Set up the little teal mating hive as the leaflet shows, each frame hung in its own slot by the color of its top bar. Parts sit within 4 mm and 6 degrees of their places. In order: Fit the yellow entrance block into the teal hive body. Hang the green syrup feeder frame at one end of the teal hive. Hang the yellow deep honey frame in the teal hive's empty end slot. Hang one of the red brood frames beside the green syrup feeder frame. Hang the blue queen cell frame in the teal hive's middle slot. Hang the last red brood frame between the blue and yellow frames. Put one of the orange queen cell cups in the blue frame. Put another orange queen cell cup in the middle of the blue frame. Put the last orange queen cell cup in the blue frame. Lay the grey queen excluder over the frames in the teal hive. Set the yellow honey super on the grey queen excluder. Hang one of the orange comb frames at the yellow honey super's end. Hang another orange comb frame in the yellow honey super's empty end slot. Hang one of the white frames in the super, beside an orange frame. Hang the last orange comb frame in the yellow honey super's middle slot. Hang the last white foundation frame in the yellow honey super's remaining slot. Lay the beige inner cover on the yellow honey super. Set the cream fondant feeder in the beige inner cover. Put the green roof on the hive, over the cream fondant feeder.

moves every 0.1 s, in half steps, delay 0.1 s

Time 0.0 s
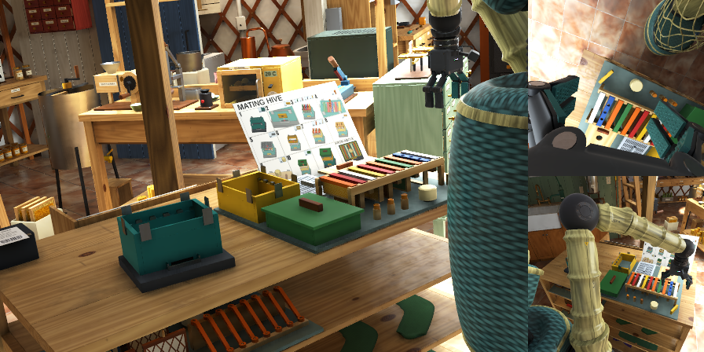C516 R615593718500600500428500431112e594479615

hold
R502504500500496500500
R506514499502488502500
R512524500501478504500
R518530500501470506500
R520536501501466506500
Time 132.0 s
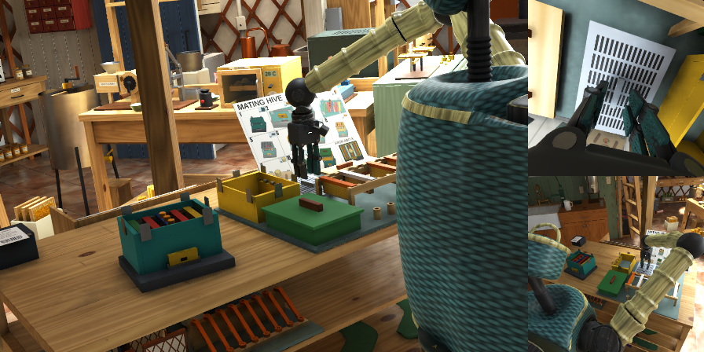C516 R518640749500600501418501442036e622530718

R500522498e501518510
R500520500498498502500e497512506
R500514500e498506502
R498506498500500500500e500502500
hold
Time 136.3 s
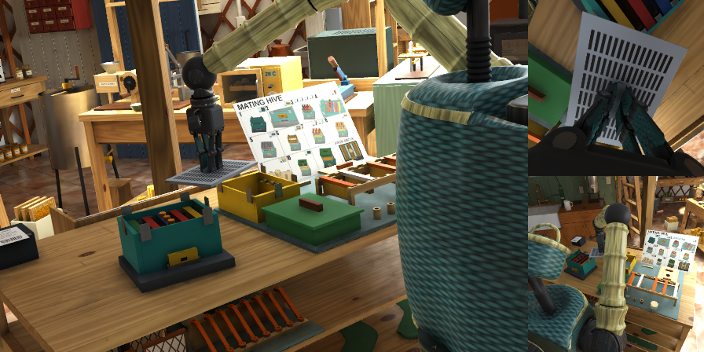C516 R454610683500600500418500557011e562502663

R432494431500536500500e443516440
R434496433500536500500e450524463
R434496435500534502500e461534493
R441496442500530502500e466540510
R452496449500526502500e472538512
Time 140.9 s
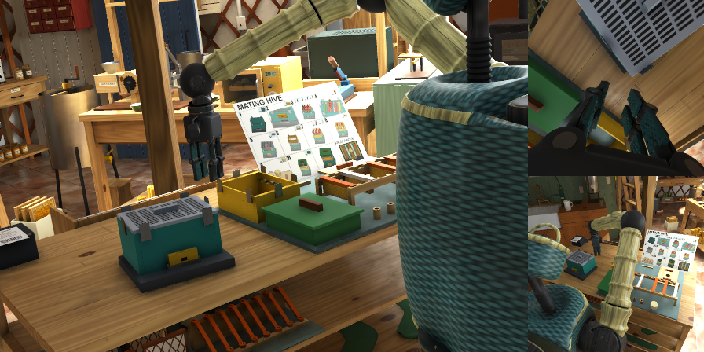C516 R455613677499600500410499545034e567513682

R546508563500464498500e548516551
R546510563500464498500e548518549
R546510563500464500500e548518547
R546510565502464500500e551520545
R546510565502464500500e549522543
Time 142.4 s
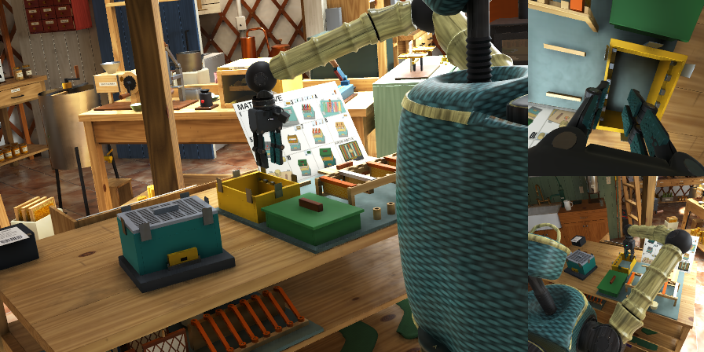C516 R492623729499600500415499448034e607531717

R510524515500490500500
R503514504
hold
hold
hold
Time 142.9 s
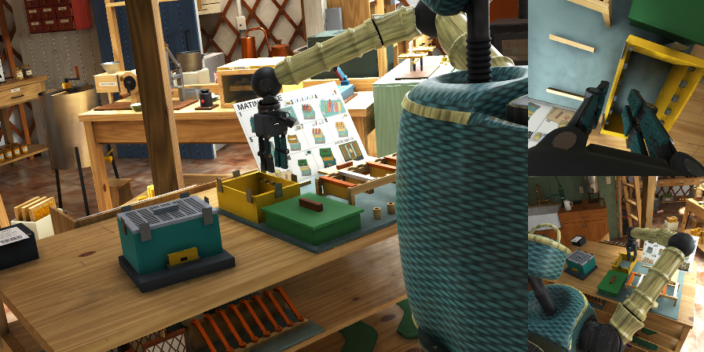C516 R495627732499600500418499442034e610535719

R500500500
R500512500
R500530500502500498500
R500544498
R498546498e491522509
R500540498
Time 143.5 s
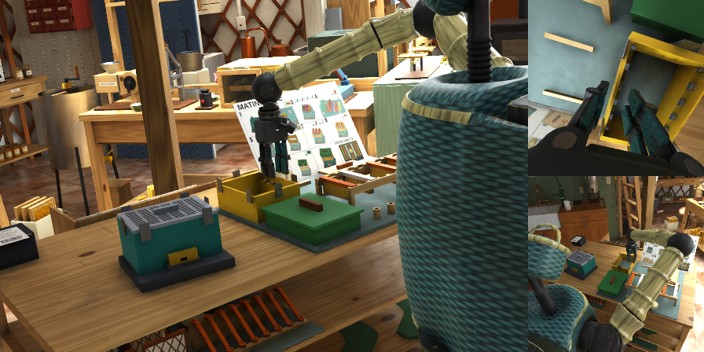C516 R495633732500600501418501442034e608536719

R500528500
R500518500
R500518498
R500520498
R500518500
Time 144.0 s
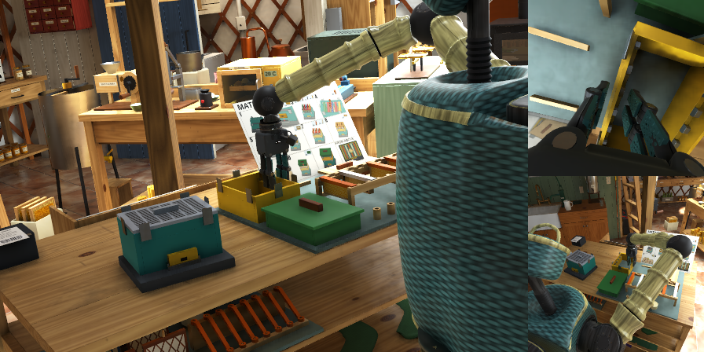C516 R495640732500600501418501442034e607540721

R500512500
hold
hold
R500498500500500500466
hold
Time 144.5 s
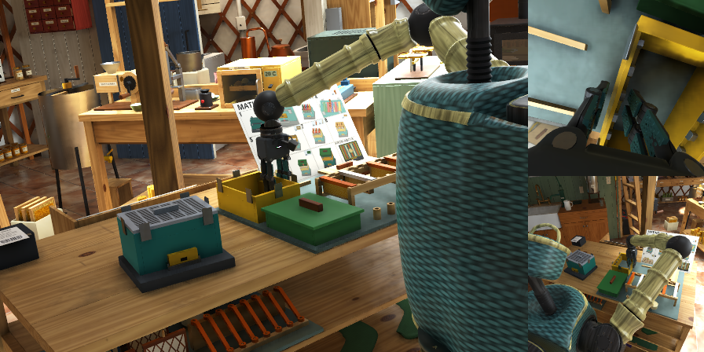C516 R495643732500600501418501442034e606541721

hold
hold
hold
hold
R498476500
R498448500e513482496
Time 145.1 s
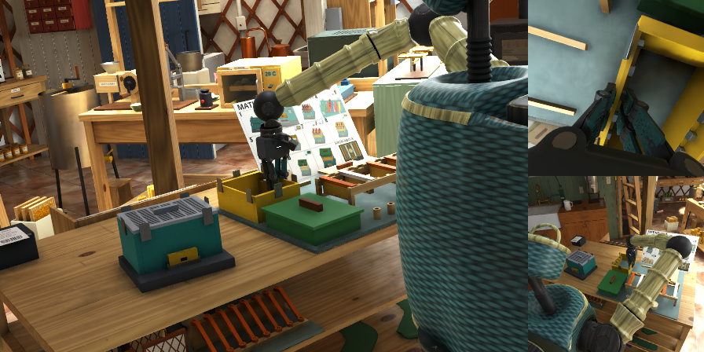C516 R495643732500600501418501442014e606541721

R498416498e519472492
R499400494e518462484
R489396478498508502500e507454477
R477404459498516502500e493452473
R464422437500524500500e476452467
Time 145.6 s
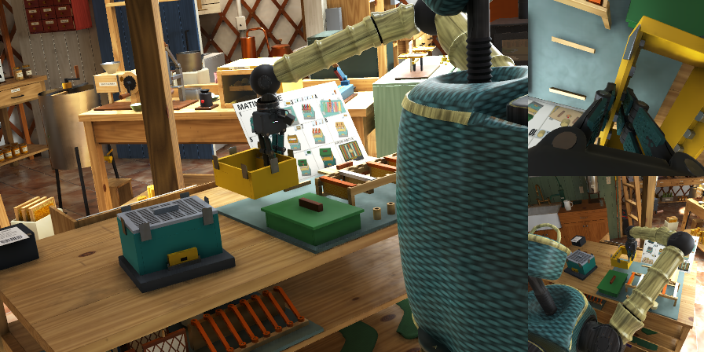C516 R494622730500600501417500444014e609532717

R456440422500532500500e465454463
R453452413500534502500e459454458
R451458413500534502500e459456456
R455468415498536502500e457464458
R456478420498536502500e459468460
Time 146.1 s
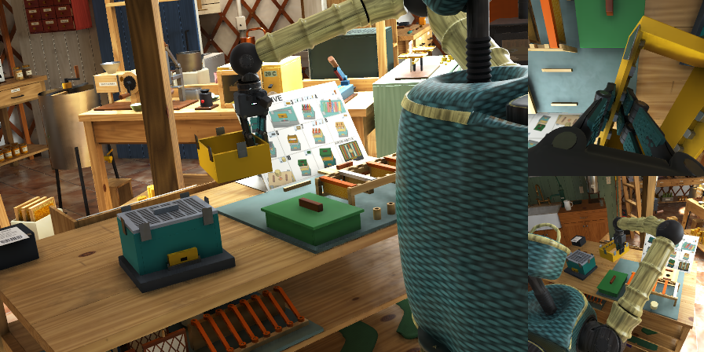C516 R483606710500600501404501471014e599519706

R458486424500536502500e459470458
R460490424499536504500e459472458
R460490424499536504500e459474456
R460490424500536502500e458474454
R460492424500536502500e456476450
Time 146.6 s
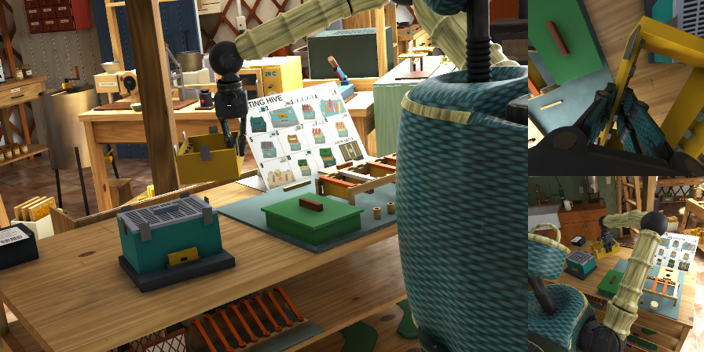C516 R471603688500600501400500506014e587511694

R457492426500536502500e456476448
R459490426499536504500e457478446
R459490426499536504500e459478444
R460490424500536502500e457480440
R460492424500534502500e458482438
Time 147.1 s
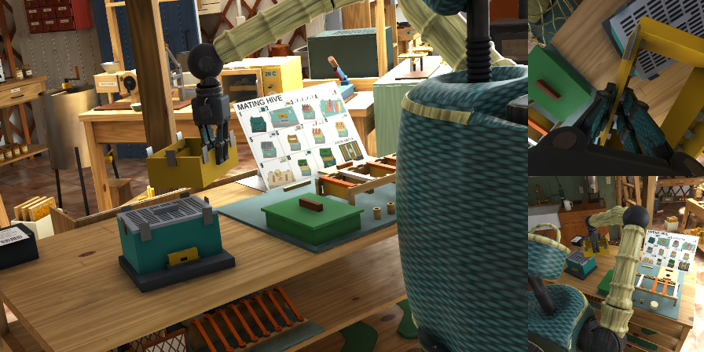C516 R460601668500600501409499541014e574504679

R460492424502534502500e458484436
R459490426501536504500e460484434
R459492426499536504500e460486434
R459492426500536502500e460490432
R459494426502536502500e461494430
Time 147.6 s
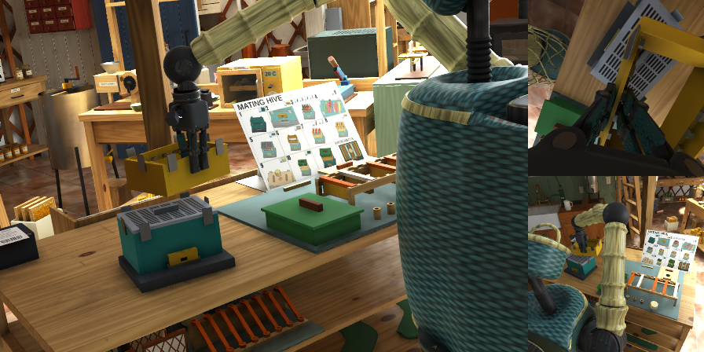C516 R449600647499600501428499569014e562501661

R461496426502534502500e463496431
R466500435502530502500e466504449
R471508448502526502500e470516482
R480518467500518502500e479524509
R488518482500508502500e487518508
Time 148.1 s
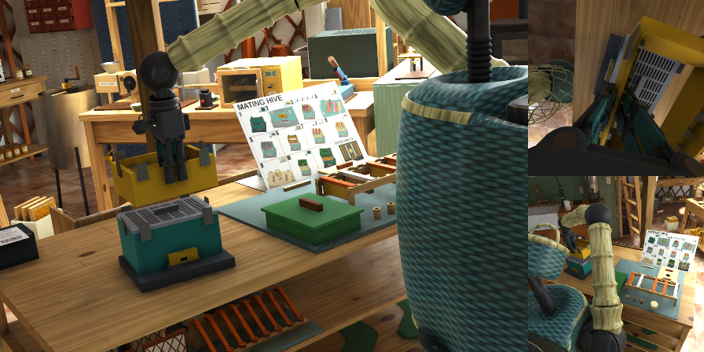C516 R439600629500600503453498588014e551502647

R497510492500504502500
hold
hold
hold
hold
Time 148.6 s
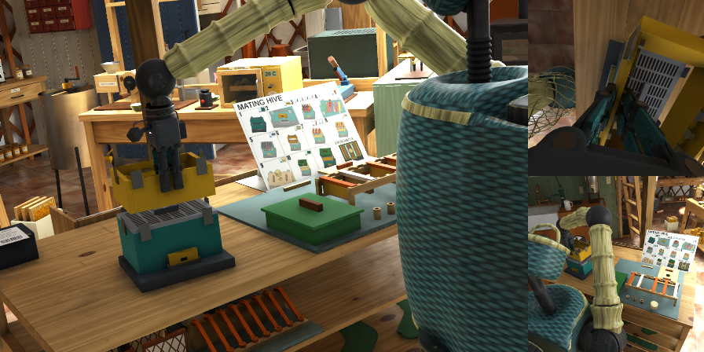C516 R438603626499600502457498590014e550504648

hold
hold
R500512500504498503500
R502526500
R502526500
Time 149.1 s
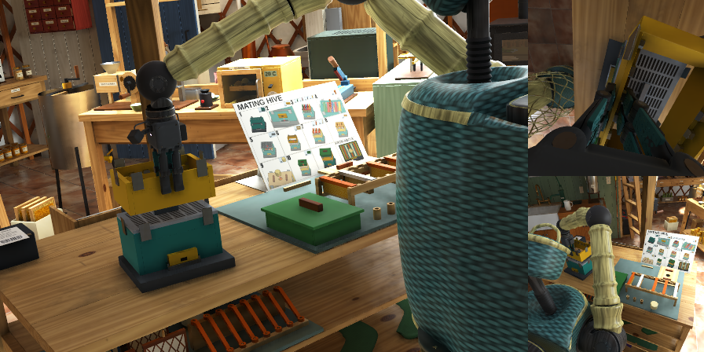C516 R438605626498600503456497590014e549504648

R502520500
R502518500e492512511
R500518500e493516519
R500516502
R502516500502500500500
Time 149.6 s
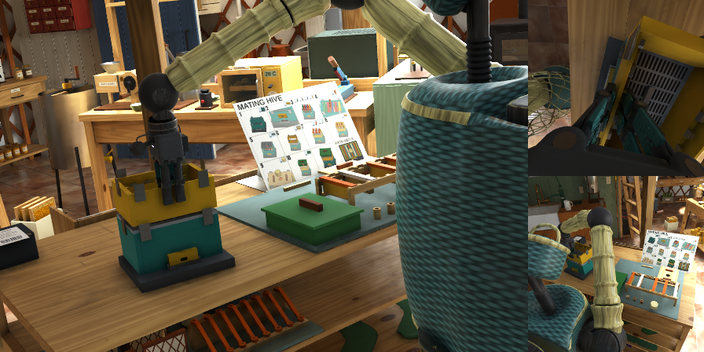C516 R438611626498600503455496589014e548507650

R502510500
hold
hold
R500498500502500500500
hold
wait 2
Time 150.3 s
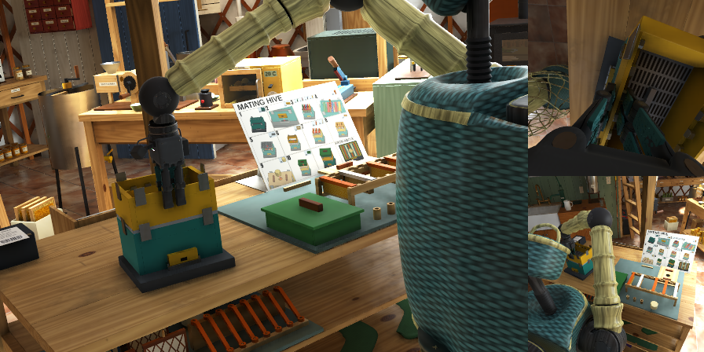C516 R438612626498600503455496589014e547508650

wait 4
R500500500500500500512
hold
hold
hold
R500494498
R502476500
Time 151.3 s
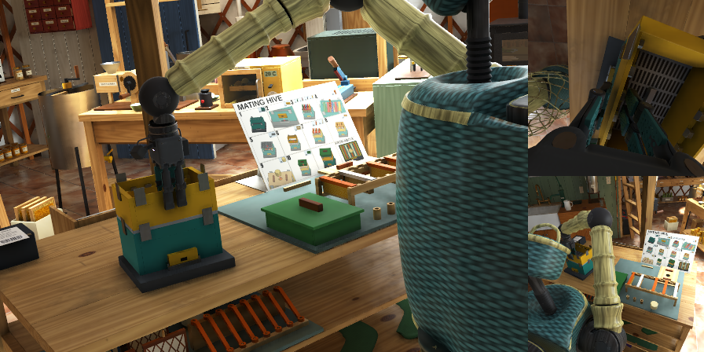C516 R438612626498600503455496589026e547508650

R502456502500502500500
R502440500e516484498
R508432503500498500500e521482507
R529438522500486498500
R553450541500474498496
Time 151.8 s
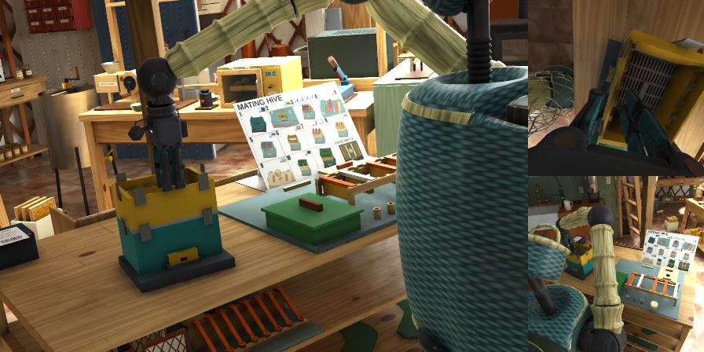C516 R438600627498600503455496589026e551504650

R570470554498468500500e568478563
R575486556498464500500e571486572
R577498557500464498500e569494572
R575502556500464498500e568498569
R576506554500464498500e568502567
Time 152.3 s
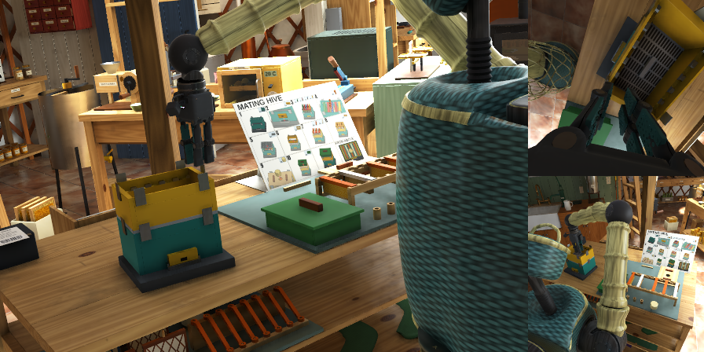C516 R456593640497600502431496572022e569498666

R575510556500464498500e568506565
R573512556500464498500e566512563
R572514554501464496500e567516561
R572518552501464496500e565518559
R570520554500464498500e567520557
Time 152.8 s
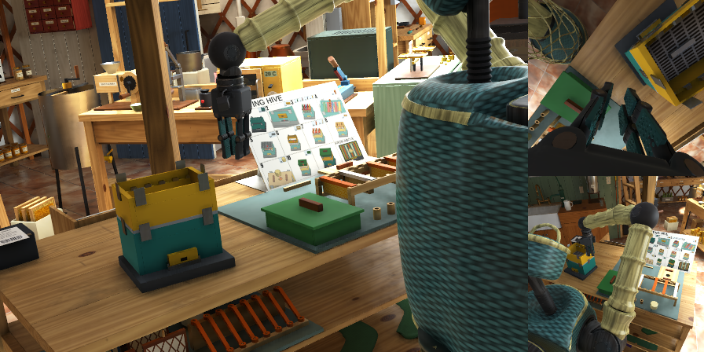C516 R476595656497600502411497545022e589500684

R570522554500464498500e569524556
R570524552500464498500e568528553
R570524552500466498500e568530551
R570524552500466498500e568532547
R570526550500464498500e571534546
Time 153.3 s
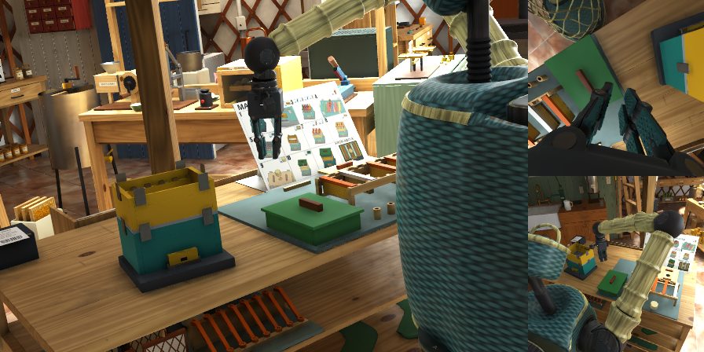C516 R496601670498600501401497512022e608507699

R568528549500464498500e571536544
R568526551500464498500e571538540
R568524551500464498500e574538536
R570526552500464498500e574540532
R570528552500464498500e575540528
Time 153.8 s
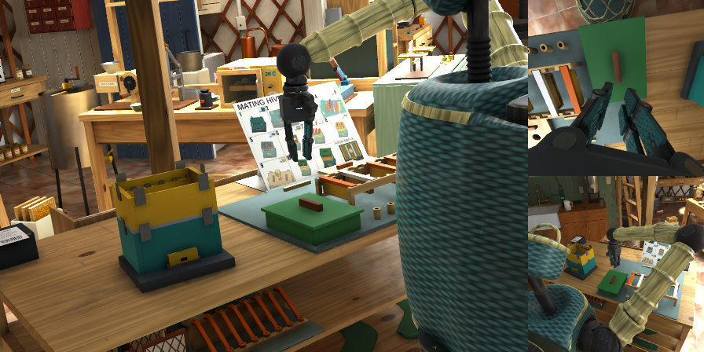C516 R514609685498600500402498478022e628517711

R568528551500466498500e573542526
R564528547500466498500e570542521
R555532542500470498500e558540518
R544534532500478498500e545534514
R528530520500486498500e527524510
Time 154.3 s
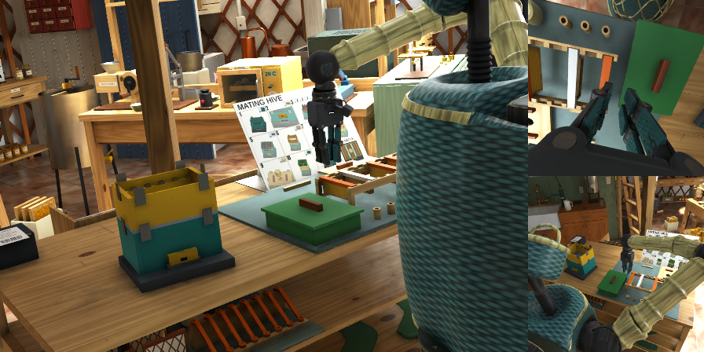C516 R532617698499600500415499448022e648529718

R515524510502492498500
R504512503
R500502498500500500500
hold
R500500500
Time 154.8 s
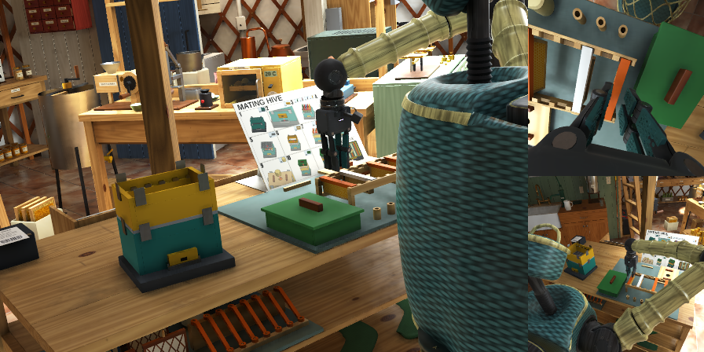C516 R537622701500600500419500442022e652532719

hold
hold
hold
hold
R498520498
R498538498
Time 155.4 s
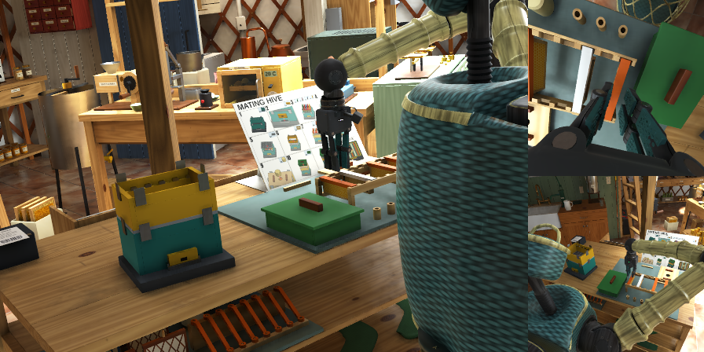C516 R537622701499600500418500442022e652533719

R498542500500500498500e487514510
R500534500e489514509
R500526500e493510507
R500520498e495508505
R498512498e498504502
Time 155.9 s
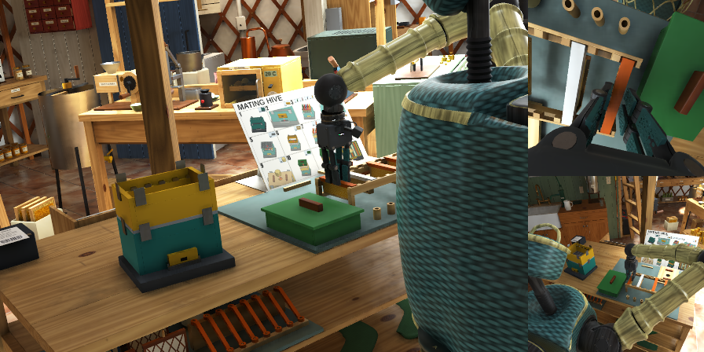C516 R536632701500600500418500442022e649536721

Re500502500
R500498500
R500498500502500500487
hold
R500500500500500500500
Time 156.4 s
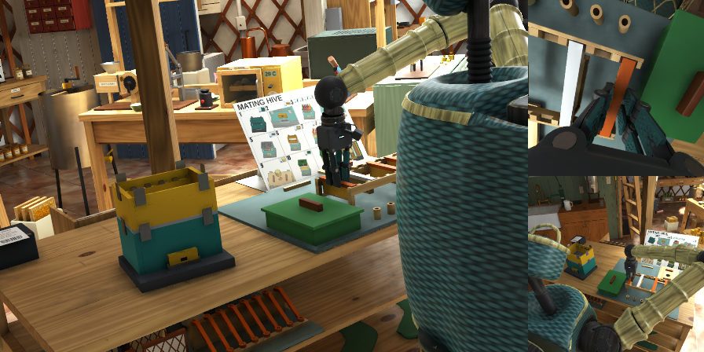C516 R536633701500600501418501442017e648536721

R500500500
hold
hold
R498476500
R498448498e511482489
R493420495e512474485
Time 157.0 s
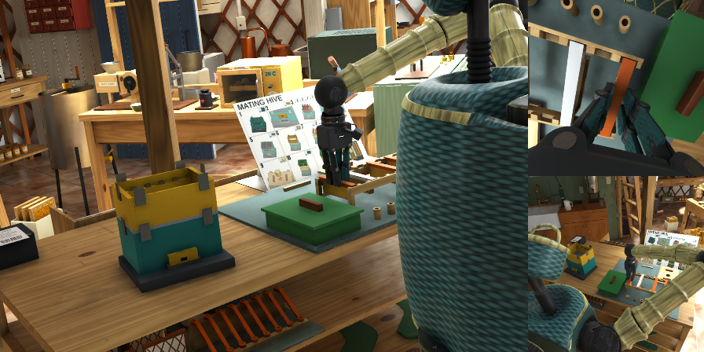C516 R536631702500600501418500442017e649535721

R481410489e500466482
R455420474498502502500e468462484
R429438460498504502500e437462486
R413452452498504502500e419466485
R410460450496504503500e415472485
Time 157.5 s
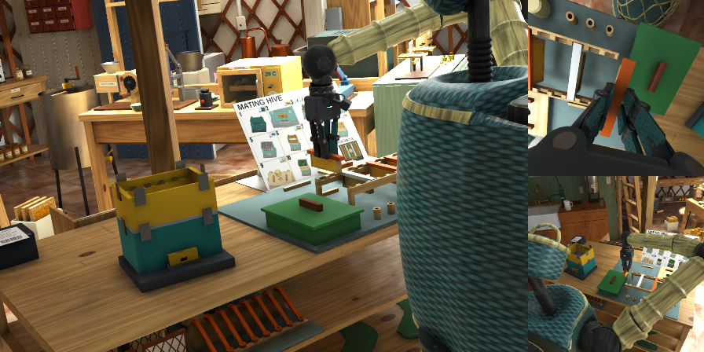C516 R527611696499600500418499443017e643526717

R410462450495504505500e416476483
R410464452e418478481
R408464450497504504500e416480479
R408464450495504505500e418482477
R410464450495504505500e421484473
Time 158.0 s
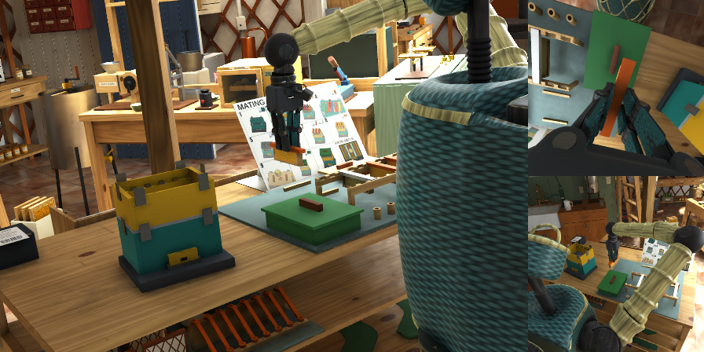C516 R503600682497600497416496446017e620519711

R410464450497504506500e421488471
R410466450497504504500e419490469
R408466450497504504500e420492467
R408470450497504506500e420494465
R408472450495504505500e420498463
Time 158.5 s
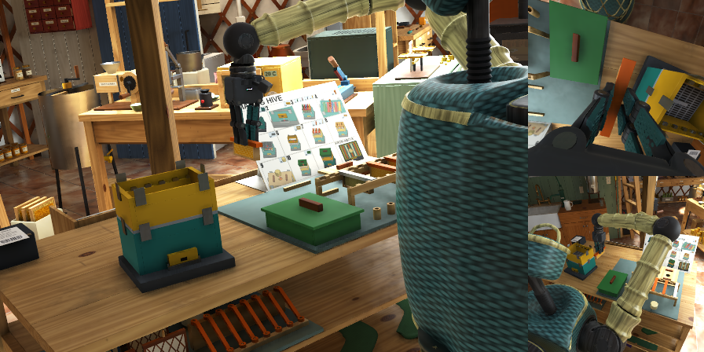C516 R478591668494600494414491450017e597516703

R408476450495504505500e419500459
R406482449e419504457
R404488447497504506500e415510455
R404492447497504506500e417514455
R404496449497504506500e418518451
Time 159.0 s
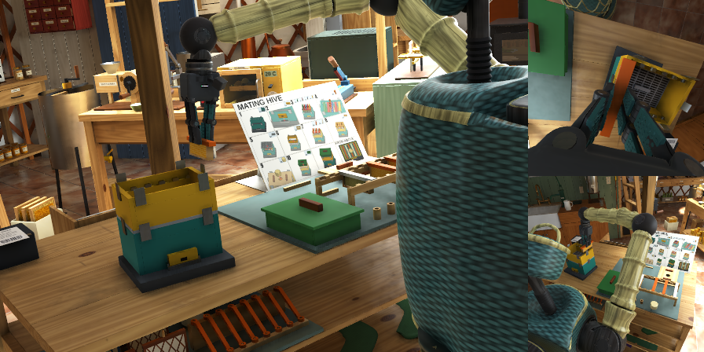C516 R452585654490599490413487453017e574516691

R404500449497504506500e418522449
R406504447497504504500e418526445
R408506450497504504500e423528443
R421516455497504506500e434530453
R438524466e448530465
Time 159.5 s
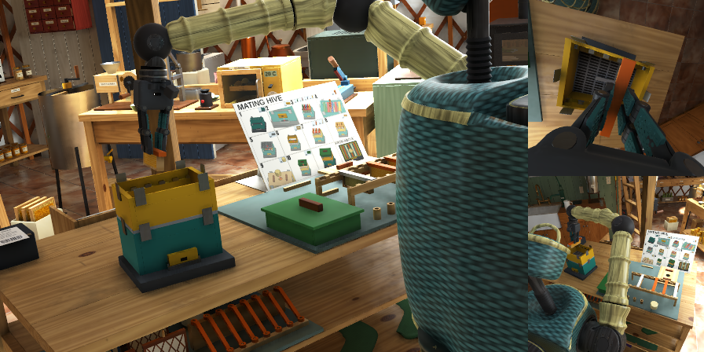C516 R426585640488598487411483457017e551523676

R462528483
R483526494
R496518499
hold
hold
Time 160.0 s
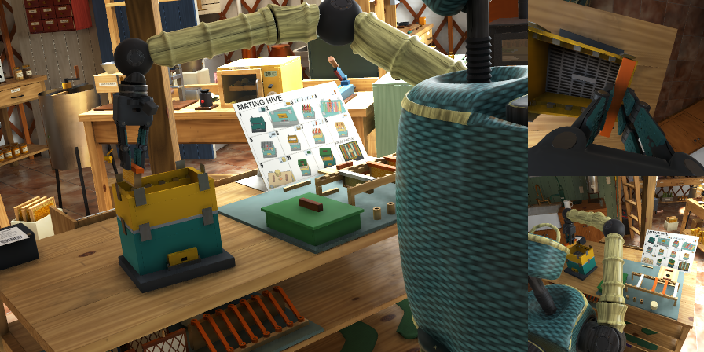C516 R417591634486598487411481458017e542528670

hold
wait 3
R500506500
R500516500
R500526498
R500530498500502502500
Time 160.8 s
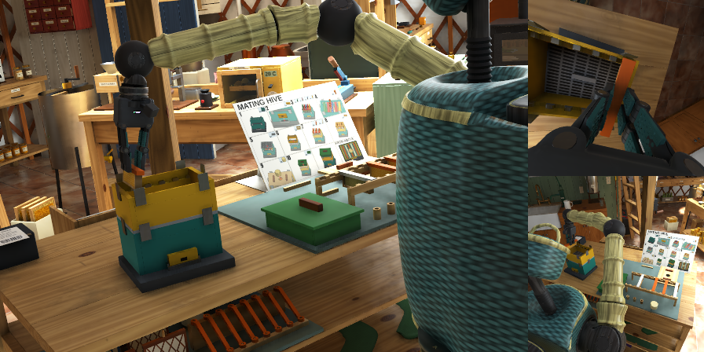C516 R417593634486598487411481458017e542529671

R500532498
R500532498500500500500e497516510
R500528502
R497522504
R498514502502500502500
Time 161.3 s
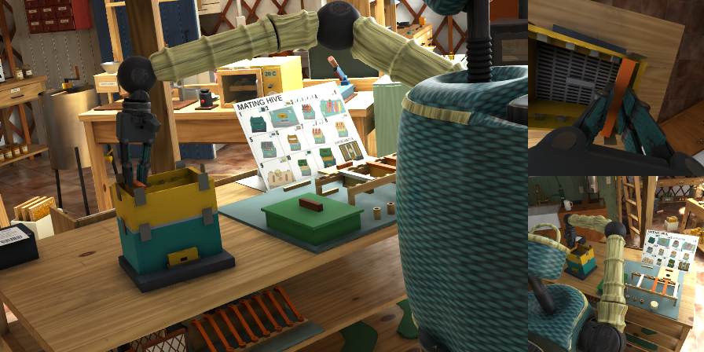C516 R417601634485598487411481458017e541532672

R496510497506500503500
R497510496508500503500
R495512495506500503500
R496512497
R500512500502500500500
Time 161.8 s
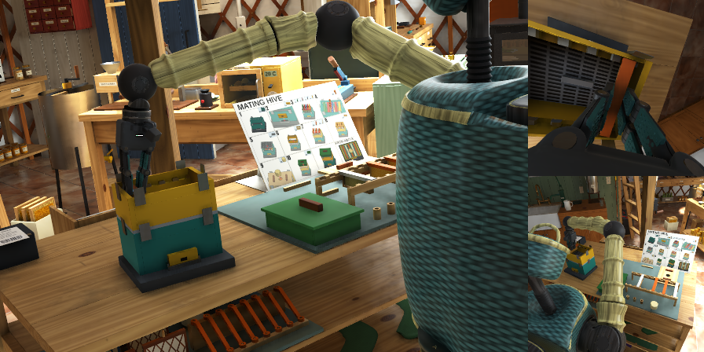C516 R416605634483598491412481457017e541531671

R500508500
hold
hold
R500500498500500500510
hold
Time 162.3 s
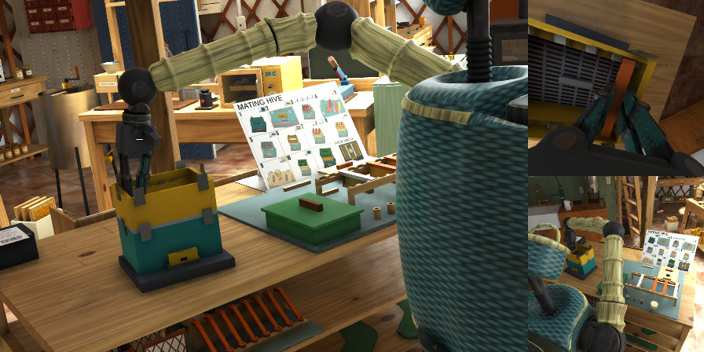C516 R416607634483598492412481457017e540531670

R500496500
R502482500
R504464501e512488504
R511446506500500502493e517482506
R521442513e527474510
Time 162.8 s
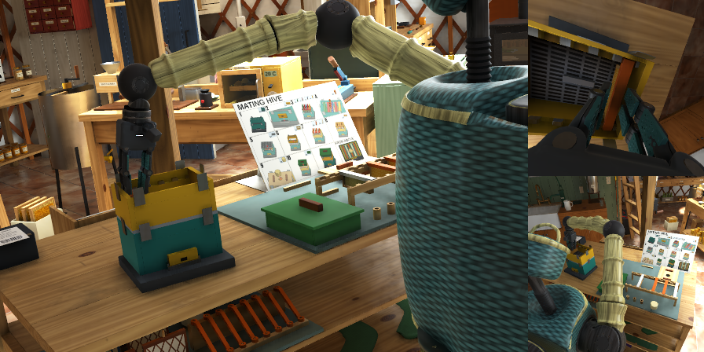C516 R416603634483598492412481457027e541530671

R547452528500498498500e545466526
R575468542e566464547
R590482552500498498500e579466557
R594494555501498496500e579474557
R592500554503498494500e580478555
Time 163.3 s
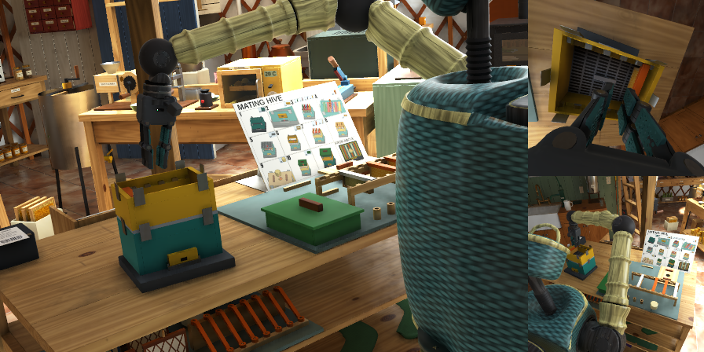C516 R431593643483598492412482456020e556521680

R592502552503496494503e580482553
R594502553e582486549
R594504555501498496500e583488547
R592506554501498496500e583492545
R592508552501496494500e583494541
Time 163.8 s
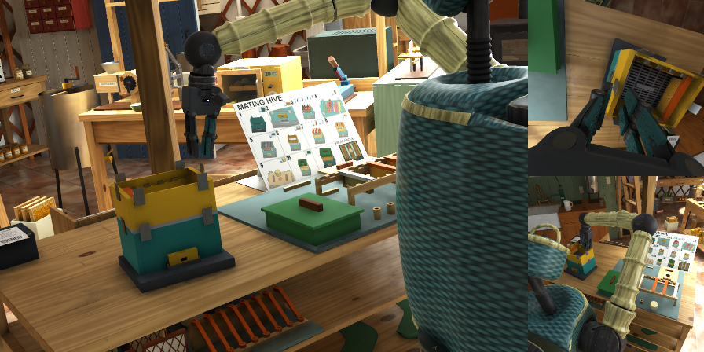C516 R456593657486599494413484454023e578516694

R592512552e582498539
R592514554503498496500e584502537
R592518554503498494500e582506535
R590520552501496494500e582508533
R590520552501496496500e585510529
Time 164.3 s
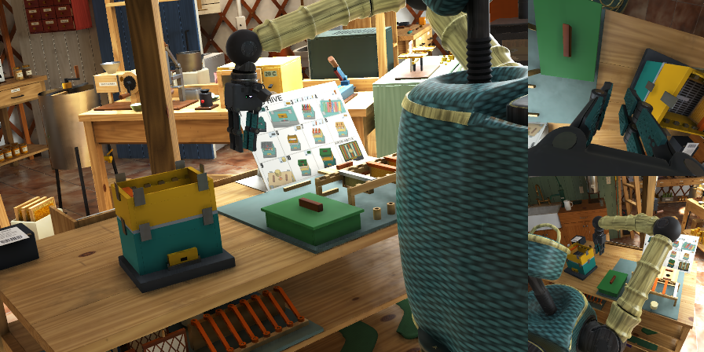C516 R481596672489599495414488451023e602516705

R592522552503498496500e585512527
R592522552503498494500e583514525
R590520552e584518523
R588520550501496496500e586520519
R590520552503496496500e587520515
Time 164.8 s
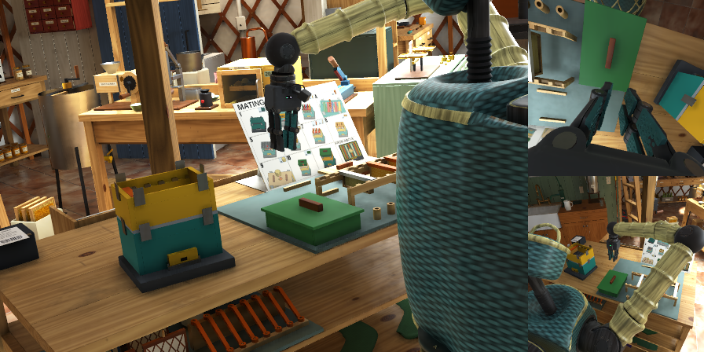C516 R505602687491600496414491449023e626520712

R590522552503498494500e585524513
R588522552503498494500e585526511
R588522552e588530509
R590520552503496496500e588530506
R590520552e587532501
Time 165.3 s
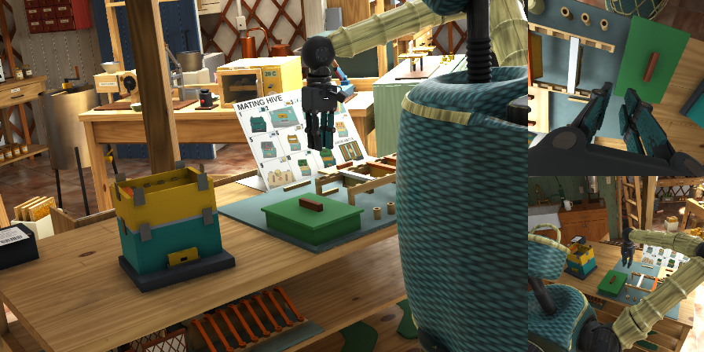C516 R529607701494600498416494447023e650527716

R588520550503498494500e585534499
R588520550501498494500e583538497
R588520552503496496500e584540493
R588522552503496496500e582542491
R584524549503498494500e576542490
